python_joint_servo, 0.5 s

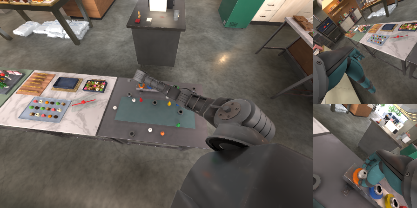R joints 27 29 -12 64 0 -68 59, 618 -514 80, 0 0 -100, 57 -82 0, 42, tips 15 18 125, 24 75 125, 6 75 125, -10 41 65. L joints 50 50 -26 114 51 -98 35, 553 292 437, 0 0 -100, -100 0 0, 96, tips 15 12 123, 21 -106 124, 4 -106 125, -13 -107 122. Torso joints 497. Base. Head -60 62. Camera 193 -56 819, 24 -41 -88, -86 -50 0
right.servo_j([0.473, 0.515, -0.209, 1.125, 0.007, -1.186, 1.028])
right.gripper.move(0.042)
right.move_thumb(0.015, 0.018, 0.125)
right.move_index(0.024, 0.075, 0.125)
right.move_middle(0.006, 0.075, 0.125)
right.move_ring(-0.010, 0.041, 0.065)
left.servo_j([0.870, 0.871, -0.449, 1.986, 0.888, -1.711, 0.607])
left.gripper.move(0.096)
left.move_thumb(0.015, 0.012, 0.123)
left.move_index(0.021, -0.106, 0.124)
left.move_middle(0.004, -0.106, 0.125)
left.move_ring(-0.013, -0.107, 0.122)
torso.move(0.497)
base.move(0.000, 0.000, 0.000)
head.move(-1.042, 1.080)

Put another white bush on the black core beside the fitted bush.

right.servo_j([0.474, 0.518, -0.205, 1.176, 0.012, -1.235, 1.019])
right.gripper.move(0.041)
head.move(-1.041, 1.080)
